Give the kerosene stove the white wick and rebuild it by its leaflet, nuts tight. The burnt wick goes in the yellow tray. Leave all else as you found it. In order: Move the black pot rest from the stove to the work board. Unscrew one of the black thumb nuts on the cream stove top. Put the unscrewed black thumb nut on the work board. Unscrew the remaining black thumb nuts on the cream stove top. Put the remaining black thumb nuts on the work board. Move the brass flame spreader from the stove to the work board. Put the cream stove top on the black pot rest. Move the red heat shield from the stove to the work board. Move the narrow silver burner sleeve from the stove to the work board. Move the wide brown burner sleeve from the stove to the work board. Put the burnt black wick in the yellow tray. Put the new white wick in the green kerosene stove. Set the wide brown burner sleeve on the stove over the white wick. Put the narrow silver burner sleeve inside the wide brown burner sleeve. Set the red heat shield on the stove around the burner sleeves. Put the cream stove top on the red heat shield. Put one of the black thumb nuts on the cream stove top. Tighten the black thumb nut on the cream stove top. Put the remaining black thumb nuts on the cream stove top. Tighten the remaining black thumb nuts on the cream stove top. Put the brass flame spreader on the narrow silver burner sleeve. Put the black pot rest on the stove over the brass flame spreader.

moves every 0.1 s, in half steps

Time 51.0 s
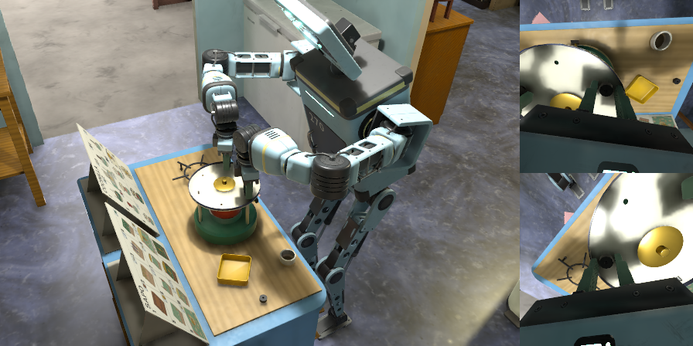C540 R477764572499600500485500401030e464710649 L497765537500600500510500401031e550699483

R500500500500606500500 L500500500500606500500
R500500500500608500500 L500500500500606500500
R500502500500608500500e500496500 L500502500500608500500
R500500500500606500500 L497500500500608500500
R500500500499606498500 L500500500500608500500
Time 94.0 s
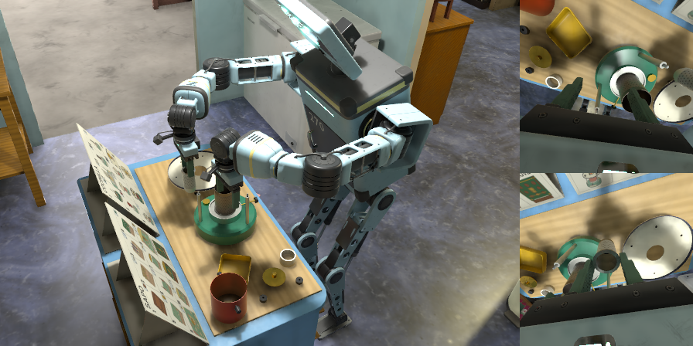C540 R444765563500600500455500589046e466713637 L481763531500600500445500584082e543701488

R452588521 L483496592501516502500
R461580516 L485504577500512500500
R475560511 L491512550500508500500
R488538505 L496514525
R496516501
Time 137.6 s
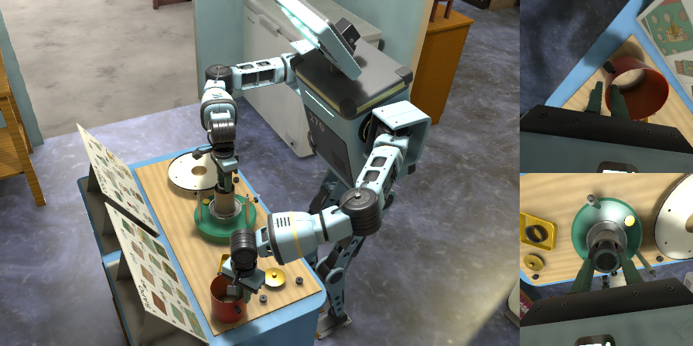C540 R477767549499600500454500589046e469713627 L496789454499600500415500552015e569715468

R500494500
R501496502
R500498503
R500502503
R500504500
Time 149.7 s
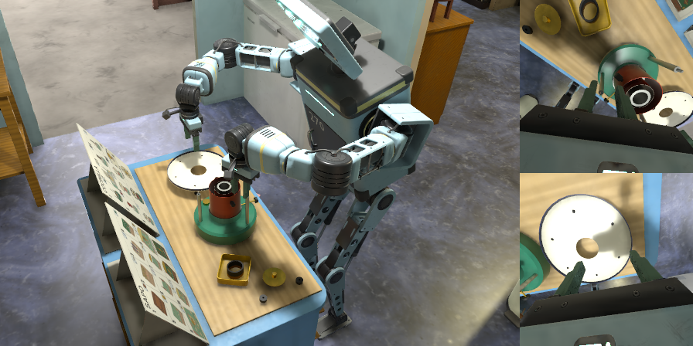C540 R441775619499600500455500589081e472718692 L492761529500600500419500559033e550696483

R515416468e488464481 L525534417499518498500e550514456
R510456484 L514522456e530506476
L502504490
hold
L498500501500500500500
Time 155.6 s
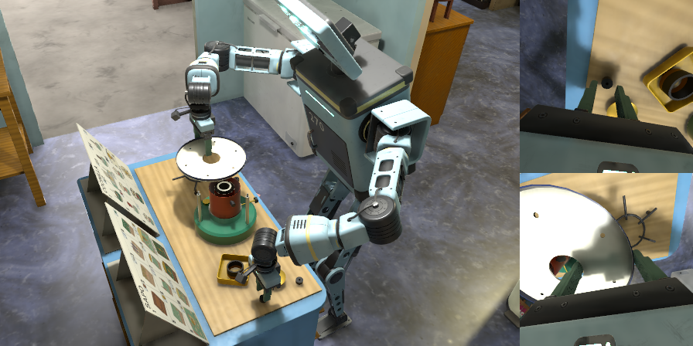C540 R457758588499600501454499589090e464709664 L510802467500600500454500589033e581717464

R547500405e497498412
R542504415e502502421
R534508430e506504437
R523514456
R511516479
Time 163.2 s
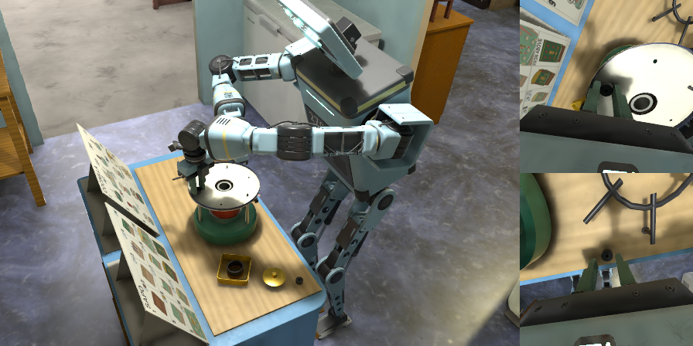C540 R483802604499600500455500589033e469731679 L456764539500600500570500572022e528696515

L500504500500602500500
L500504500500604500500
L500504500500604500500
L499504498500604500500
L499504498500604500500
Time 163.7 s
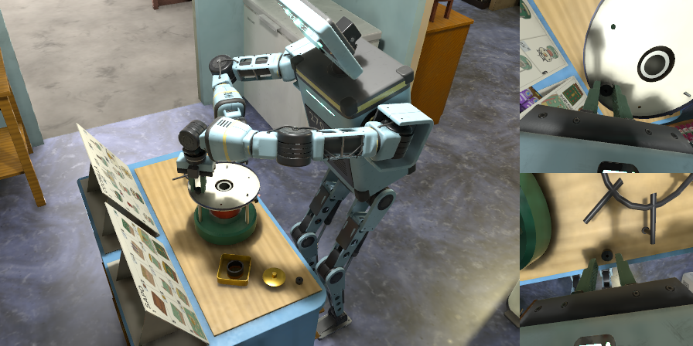C540 R483802604499600500455500589033e469731679 L457764539500600500599500484022e528699513

L497504500500604500500
L497504500500604500500
L497504500500606500500
L497504500500606500500
L497504500500604500500
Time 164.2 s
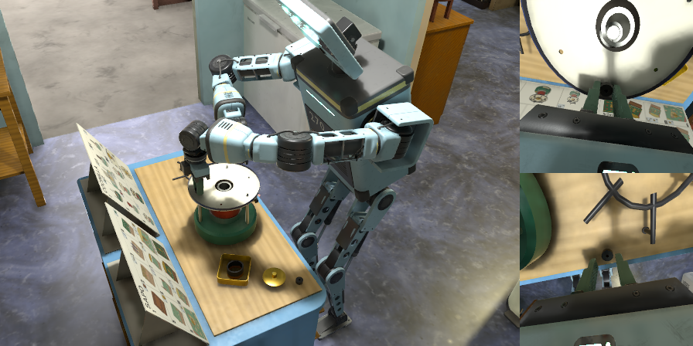C540 R483802604499600500455500589033e469731679 L457764539500600500542500409022e528701512

L497504500500604500500e497506500
L497504500500604500500
L496504501500604500500
L496504501500604500500
L496504501500604500500
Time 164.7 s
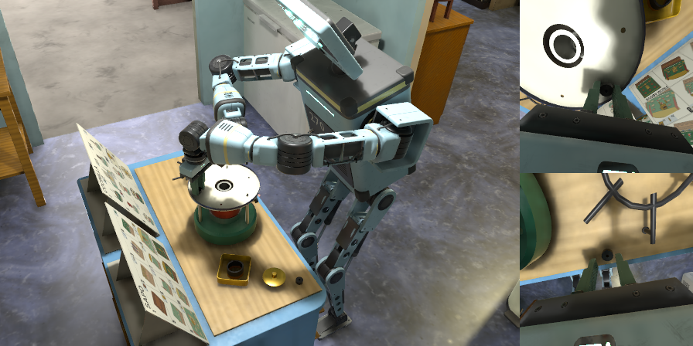C540 R483802604499600500455500589033e469731679 L457764538500600500441500419022e528703511

L496504501500604500500
L497504503500606500500
L497504503500606500500
L497504503500604500500
L497504503500604500500
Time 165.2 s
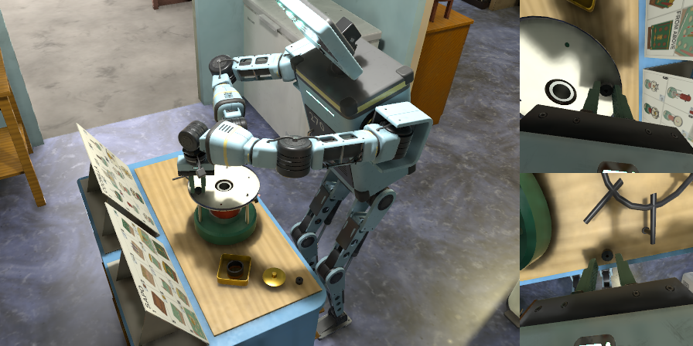C540 R483802604499600500455500589033e469731679 L457764538500600500400500494022e528705511

L498504501500604500500
L498504501500604500500
L500504503500604500500
L500504503500606500500e498502501
L500504503500606500500
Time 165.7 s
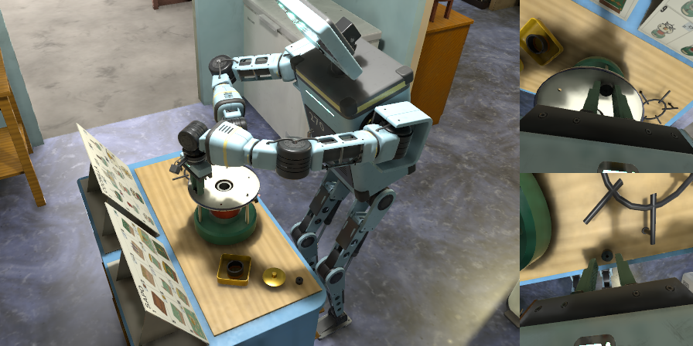C540 R483802604499600500455500589033e469731679 L456764538500600500447500585022e528706511

L501504502500604500500
L501504502500604500500
L500504500500598500510
L500504500500562500508
hold
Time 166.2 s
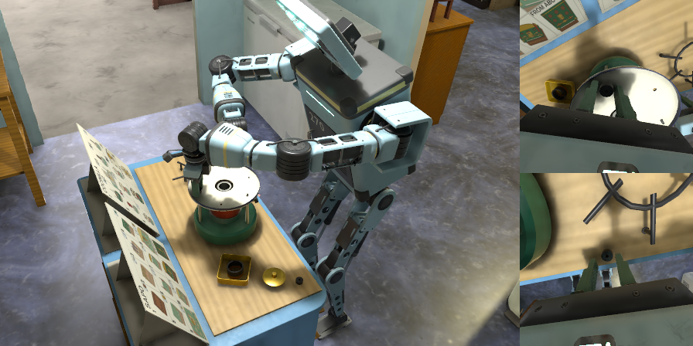C540 R483802604499600500455500589033e469731679 L456765538500600500519500598030e528708511

hold
L500500500500494500500
L500500500500456500500
L500500500500416500500
L500500500500398500500
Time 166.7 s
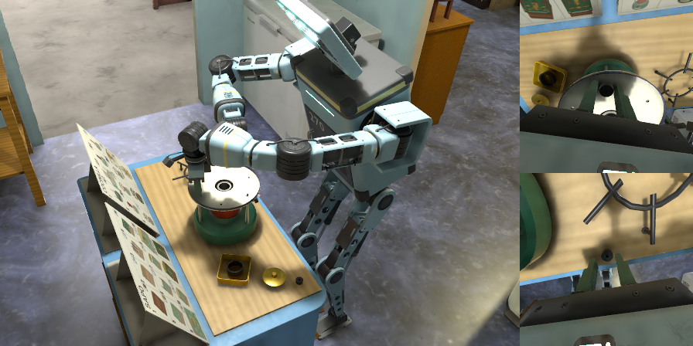C540 R483802604499600500455500589033e469731679 L456765538500600500477500597030e528707511

L500500500500394500500e500490503
L500500500500394500500
L500500500500394500500
L501502502500394500500
L500498500500394500500
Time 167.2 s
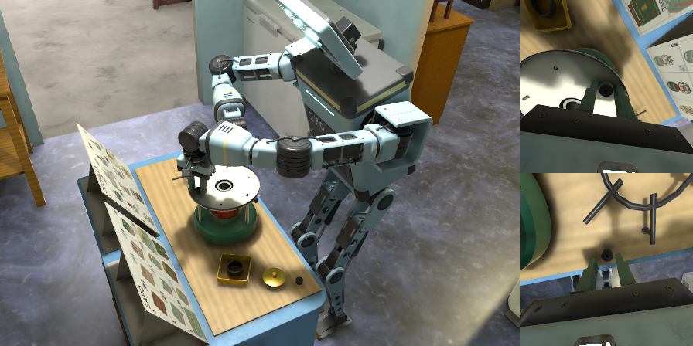C540 R483802604499600500455500589033e469731679 L457765539500600500406500533030e528706511

L500498500500394500500
L500500500500394500500
L500500500500394500500
L500500500500394500500
L500500500500394500500e500488503
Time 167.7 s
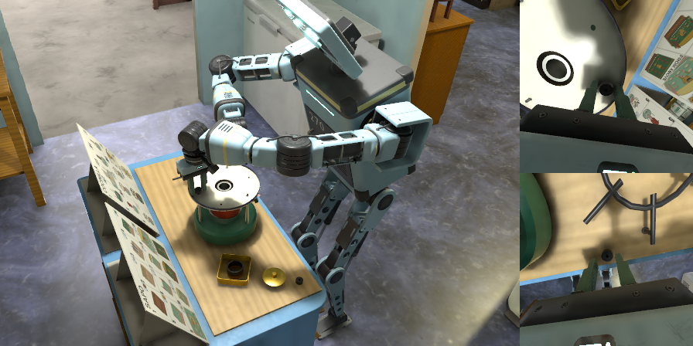C540 R483802604499600500455500589033e469731679 L457764539500600500422500438030e528705511

L500500500500394500500
L500500500500394500500
L500500500500394500500
L500500500500394500500
L500500500500394500500
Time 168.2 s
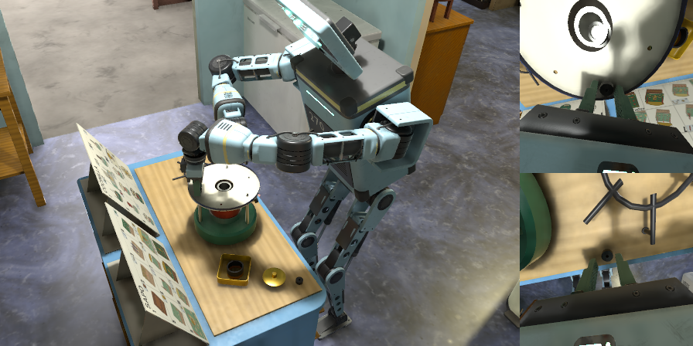C540 R483802604499600500455500589033e469731679 L456764538500600500511500401030e528702512

L500500500499394498500
L500500500499394498500
L500500500498394501500e501482504
L500500500498394501500
L501498502500394500500
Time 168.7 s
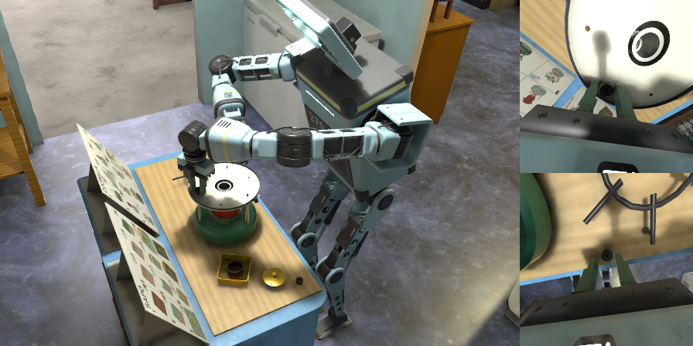C540 R483802604499600500455500589033e469731679 L457764539500600500590500456030e528699513

L500500500500394500500
L500500500500394500500
L500500500500394500500
L500500500500396500500
L500500500500402500500
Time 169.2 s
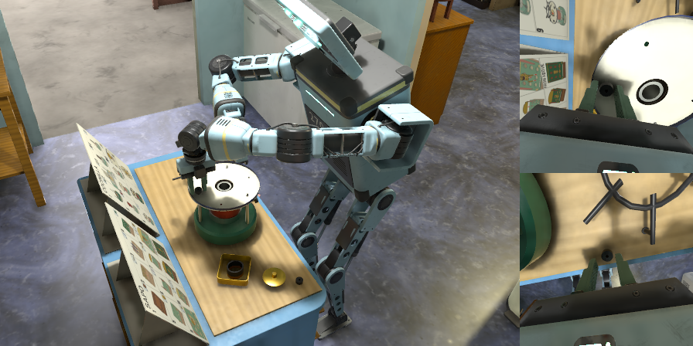C540 R483802604499600500455500589033e469731679 L456764539500600500590500543030e528697514

L500500500500438500500
L500500500
hold
L502500499500500500470
hold
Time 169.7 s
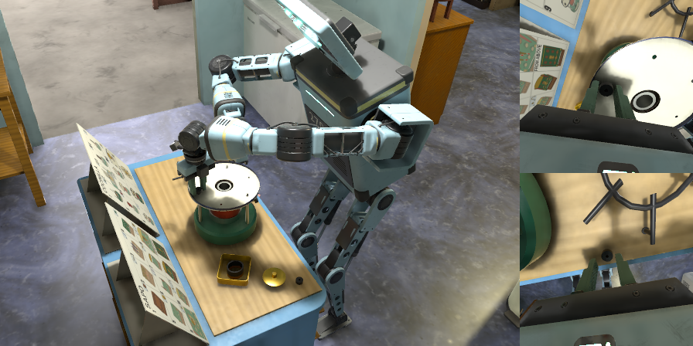C540 R483802604499600500455500589033e469731679 L457764538500600500575500566023e528696514

L500500500
hold
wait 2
L500500500500546500500
L500500500500590500500
L500500500500604500500
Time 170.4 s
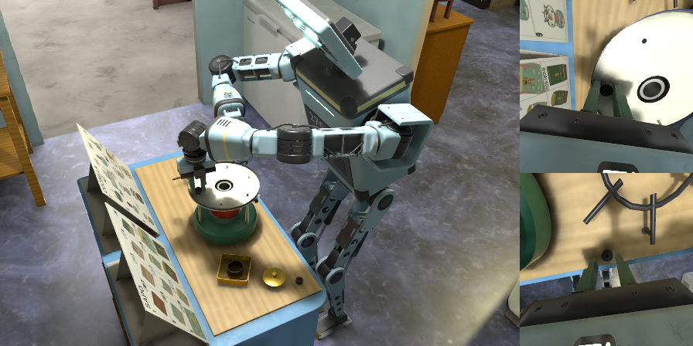C540 R483802604499600500455500589033e469731679 L457764538500600500596500528023e528697514

L500500500500604500500
L500500500500606500500
L500500500500606500500
L500500500500606500500
L500500500500606500500
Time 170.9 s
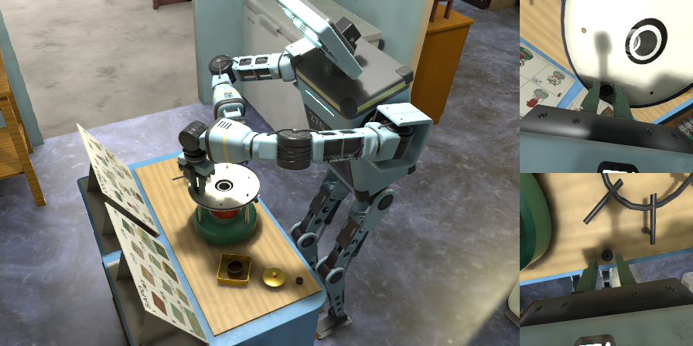C540 R483802604499600500455500589033e469731679 L457764538500600500576500434023e528700512

L500500500500606500500
L500500500500606500500
L500500500500606500500
L498500501500606500500
L498500501500606500500
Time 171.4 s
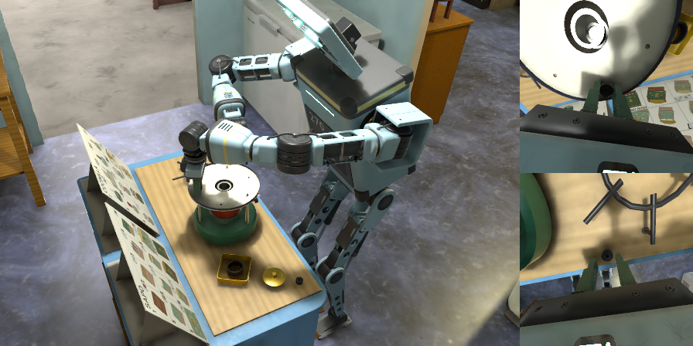C540 R483802604499600500455500589033e469731679 L457764538500600500495500400023e528703511

L498500501500606500500e498502501
L498500501500606500500
L498500501500606500500
L498500501500606500500
L498500501500606500500
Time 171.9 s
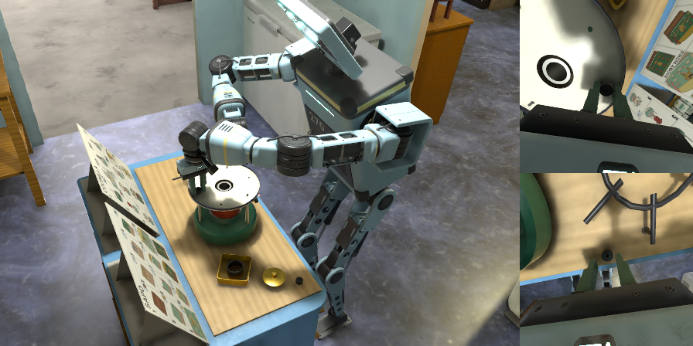C540 R483802604499600500455500589033e469731679 L457764538500600500409500459023e528704511

L498500501500606500500
L498500501500606500500
L498500501500606500500
L498500501500606500500
L500500500500606500500
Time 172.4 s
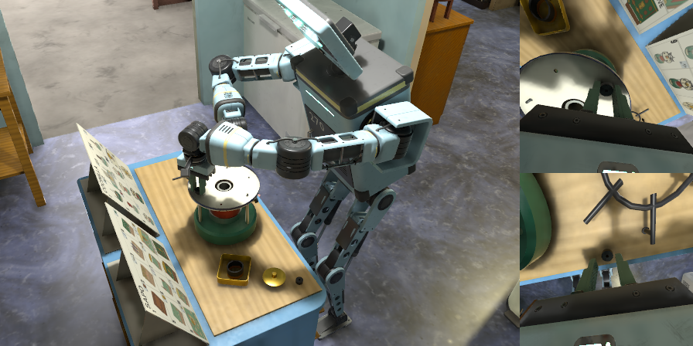C540 R483802604499600500455500589033e469731679 L457764538500600500417500555023e528706511

L500500500500606500500
L500500500500606500500
L500500500500606500500
L500500500500606500500
L500500500500600500510
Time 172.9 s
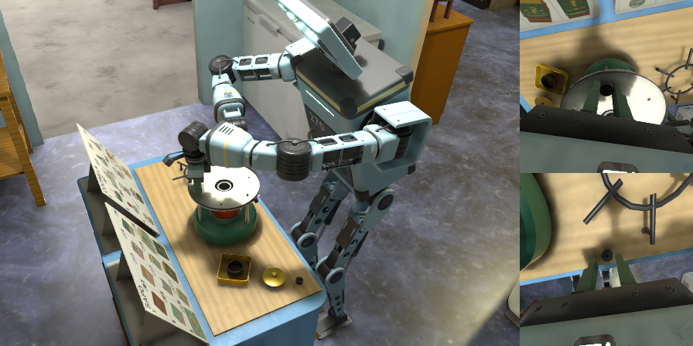C540 R483802604499600500455500589033e469731679 L457764538500600500501500600023e528708511

L500500500500562500508
L500500500500522500500
hold
L500500500500492500500
L500500500500456500500e500490503
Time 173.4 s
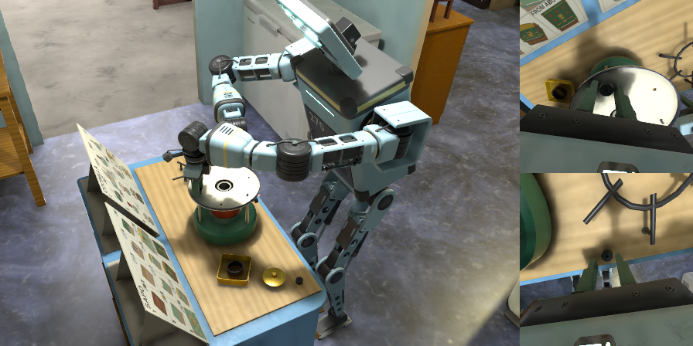C540 R483802604499600500455500589033e469731679 L457764538500600500518500598031e528708511

L500500500500418500500
L498498501500400500500
L500502500500398500500
L500500500500398500500
L500500500500398500500
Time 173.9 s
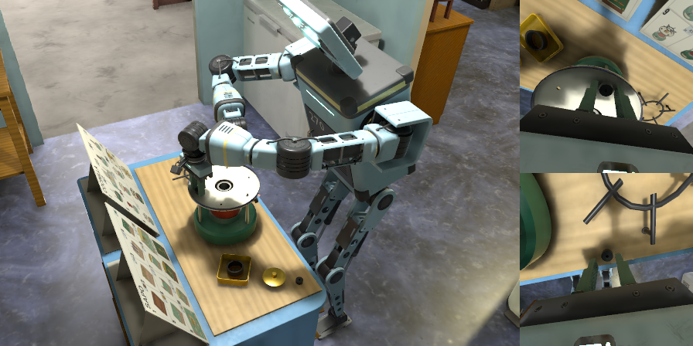C540 R483802604499600500455500589033e469731679 L456764538500600500428500570031e528706511

L500500500500398500500
L500500500500396500500
L500500500500396500500
L500500500500398500500
L500498500500398500500e500488500
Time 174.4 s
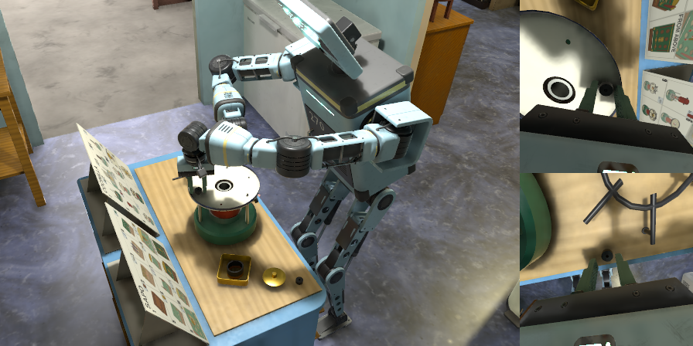C540 R483802604499600500455500589033e469731679 L456765538500600500401500489031e528705511

L500498500500398500500
L500500500500398500500
L500500500498398501500
L500500500500396500500
L500500500500396500500
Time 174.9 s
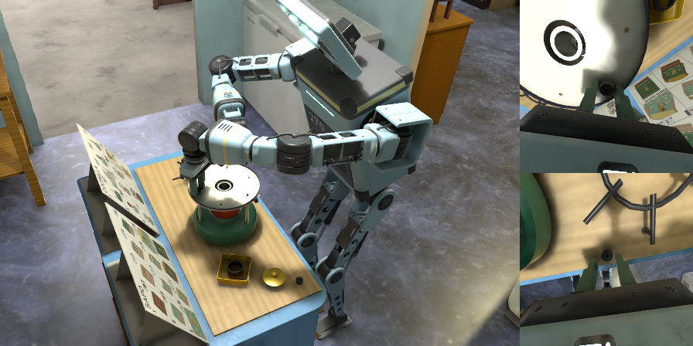C540 R483802604499600500455500589033e469731679 L457764539500600500453500412031e528703512

L500500500500398500500
L501500502500398500500
L500500500500398500500
L500500500500398500500e500488506
L500500500500398500500
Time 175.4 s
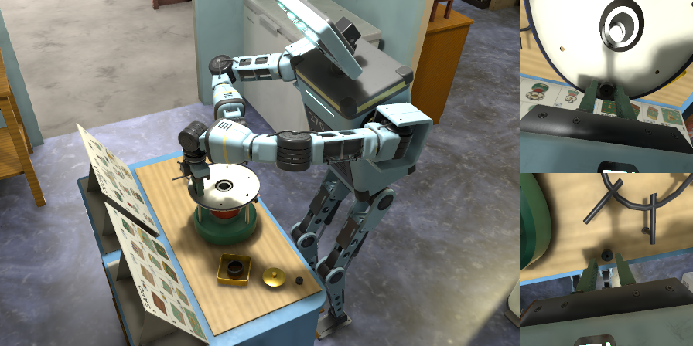C540 R483802604499600499455500589033e469731679 L457764539500600500555500416031e528701512

L500500500500396500500
L500502500499396498500
L500500500499398498500
L500500500500398500500
L500500500500398500500
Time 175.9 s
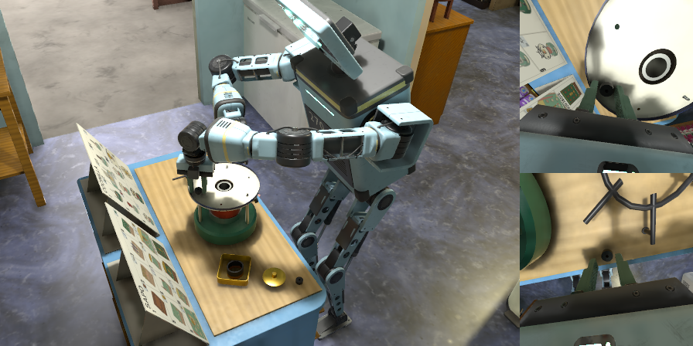C540 R483802604499600500455500589033e469731679 L456764538500600500600500499031e528699513

L500500500498398501500
L500500500498398501500e500484506
L501500502500398500500
L500500500500404500500
L500498500500440500500
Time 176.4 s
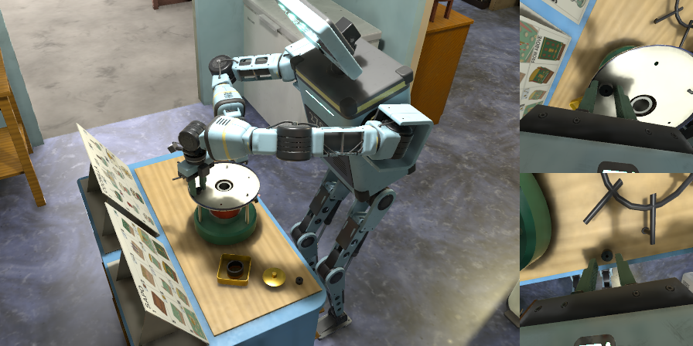C540 R483802604499600500455500589033e469731679 L456764538500600499562501578031e528696515

hold
hold
L500500500500500500469
hold
hold
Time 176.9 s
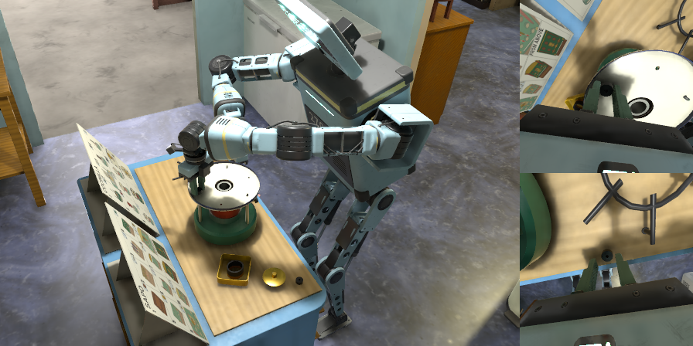C540 R483802604499600500455500589033e469731679 L456764538500600499559501580023e528696515

hold
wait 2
L500500500500544500500
L500500500500590500500
L500500500502606499500
L500500500502606499500
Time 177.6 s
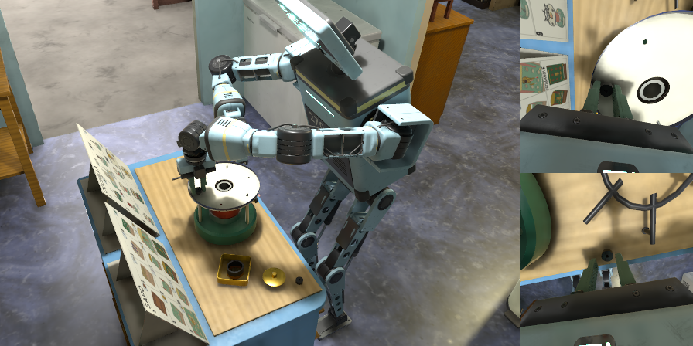C540 R483802604499600500455500589033e469731679 L457764539500600499596501529023e528698514

L500500500502604499500
L500500500502606499500
L500500500502606499500
L499500498502606499500
L499500498500606500500
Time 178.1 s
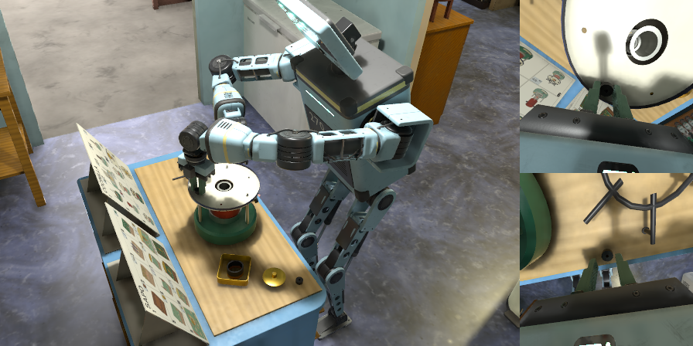C540 R483802604499600500455500589033e469731679 L457764539500600500576500435023e528701512

L499500498500606500500
L499500498500606500500
L497500500500606500500
L497500500500606500500
L497500500500606500500
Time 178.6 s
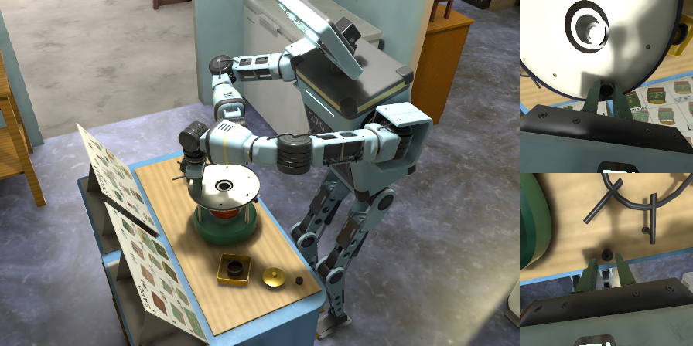C540 R483802604499600500455500589033e469731679 L457765538500600500486500401023e528703511

L497500500500606500500e500500503
L497500500500606500500
L498500501500606500500
L498500501500606500500
L498500501500606500500
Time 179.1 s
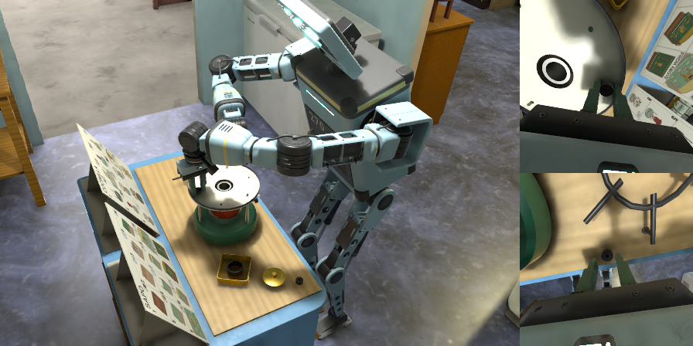C540 R483802604499600500455500589033e469731679 L457765538500600500414500449023e528704511

L498500501500606500500
L498500501500606500500
L498500501500606500500
L498500501500606500500
L498500501500606500500
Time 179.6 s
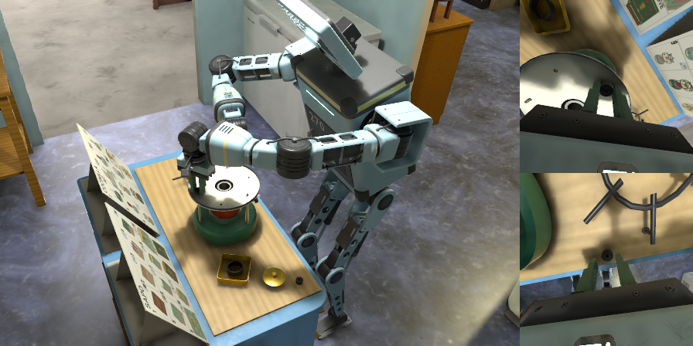C540 R483802604499600500455500589033e469731679 L457765538500600500416500554023e528706511

L500500500500606500500
L500500500500606500500
L500500500500606500500
L500500500500598500500
L500500500500562500500
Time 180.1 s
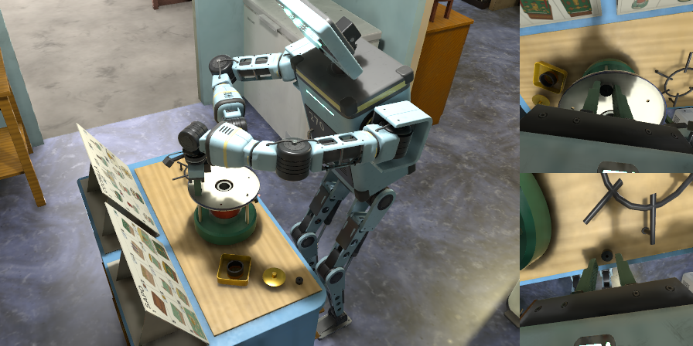C540 R483802604499600500455500589033e469731679 L456765538500600500488500599023e528707511

L500500500500524500500
hold
hold
L500500500500502500510
L500500500500502500508
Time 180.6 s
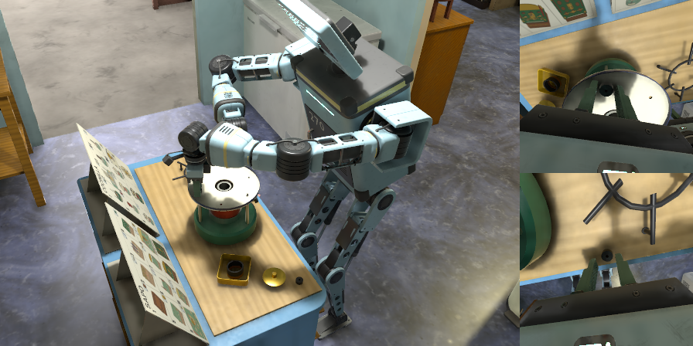C540 R483802604499600500455500589033e469731679 L456765538500600500498500600032e528708511

hold
hold
L500500500500494500500
L500500500500460500500
L500500500500424500500
L500498500500410500500e498490501
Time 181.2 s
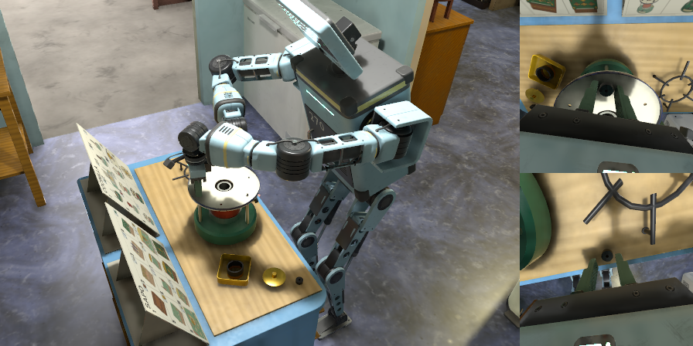C540 R483802604499600500455500589033e469731679 L456765538500600500469500595031e528707511

L500500500500408500500
L501500502500406500500
L500500500500406500500
L500500500500406500500
L500500500500414500500
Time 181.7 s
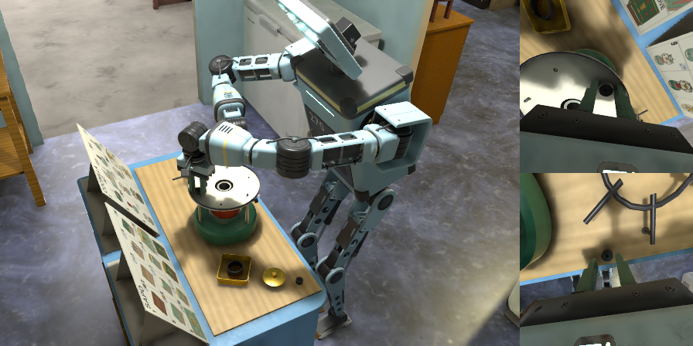C540 R483802604499600500455500589033e469731679 L456765538500600500407500536031e528706511

L500500500500446500500
L500500500
hold
L500500500500500500469
hold
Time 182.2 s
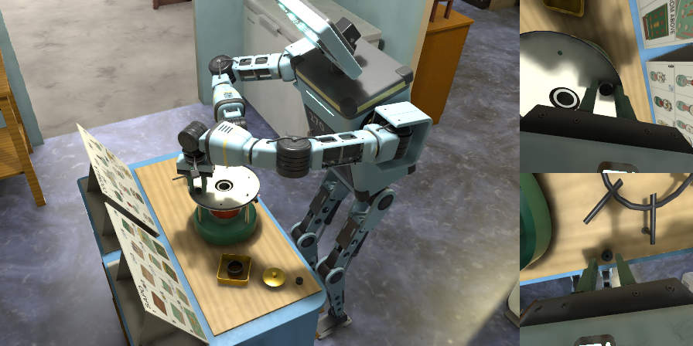C540 R483802604499600500455500589033e469731679 L457765539500600500401500513024e528706511

hold
hold
L500500500500506500500
L499500498500530500500
L499500498500556500500
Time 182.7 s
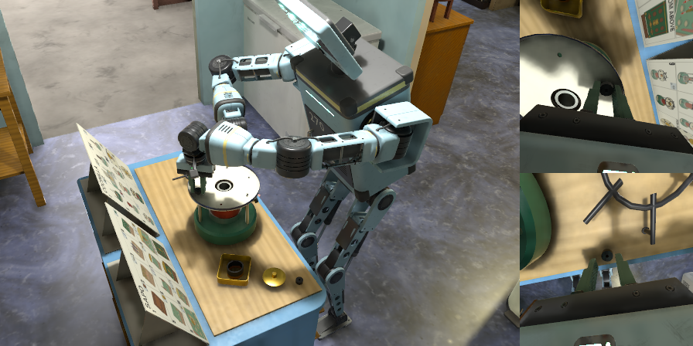C540 R483802604499600500455500589033e469731679 L457765539500600500402500522023e528706511

L499500498500568500500
L500500500500566500500
L500500500500542500500
hold
L500500500500506500500
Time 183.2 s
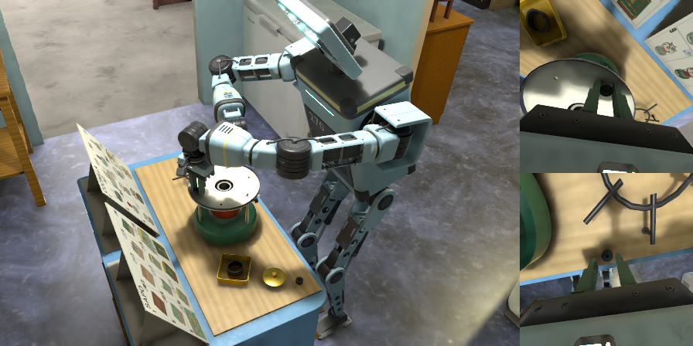C540 R483802604499600500455500589033e469731679 L457765538500600500419500559022e528706511

hold
hold
L500500500500504500511
hold
hold
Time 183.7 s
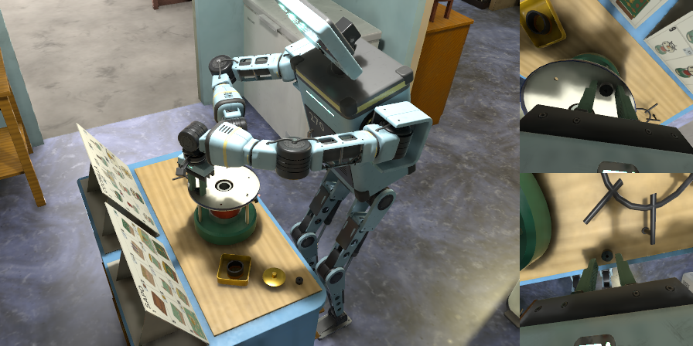C540 R483802604499600500455500589033e469731679 L456765538500600500420500560033e528706511

hold
hold
L500494500
L500484500
L502470499
L507462496
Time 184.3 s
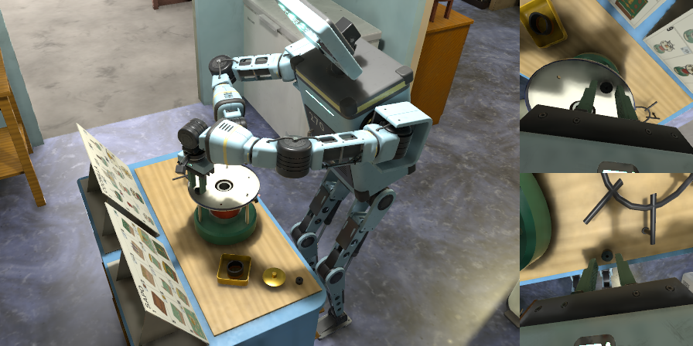C540 R483802604499600500455500589033e469731679 L457761538500600500421500561033e528705511

L524466485500502500500
L542476472500506500500e532474445
L564488455500508500500
L582502444500510500500
L589508441502512499500
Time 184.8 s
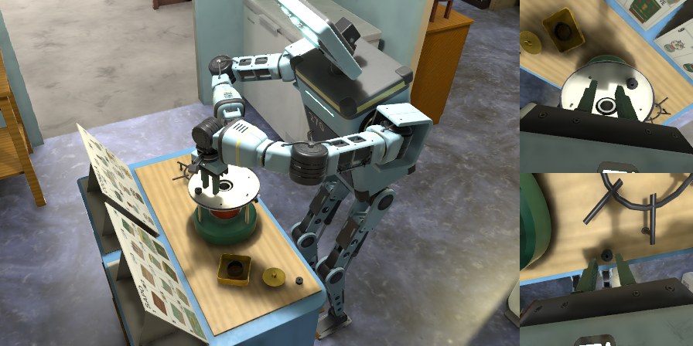C540 R483802604499600499455500589033e469731679 L470756529499600499425500566033e539699494

L590510442502514499500
L589510441500514500500
L589512441500512500500
L587520442500512497500
L583532446500512497500e578512450
